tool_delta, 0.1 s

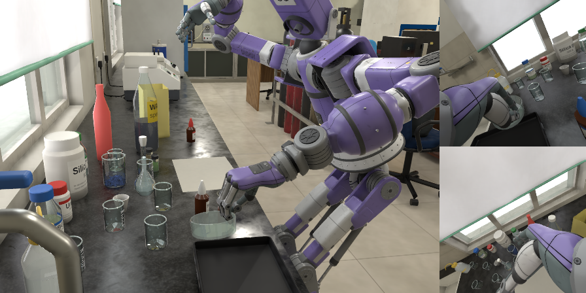R -73 36 1261, -4 57 -82, -91 32 26, 96, tips 15 -12 123, 21 106 124, 4 106 125, -13 107 122. L 25 390 728, -38 93 0, 88 36 29, 0, tips 18 -41 123, 20 -54 126, 3 -48 123, -12 -49 121. Camera 1302, 1 32 95, 100 -2 0

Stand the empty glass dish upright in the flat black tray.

R500500500500500500500 L457531504505510486500t492470484i498526486m502507496r501505497
